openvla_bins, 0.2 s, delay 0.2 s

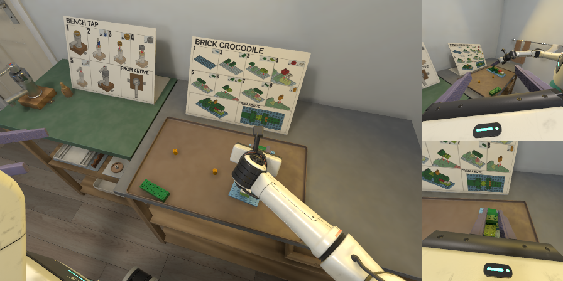R 166 26 741, 32 -17 93, 91 32 -25, 31. L -420 20 526, 96 -17 20, 26 56 -78, 128. Base. Camera 692, -1 -60 -80

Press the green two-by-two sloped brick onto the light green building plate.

127 130 129 128 128 128 0 128 128 128 128 128 128 255 128 128 128
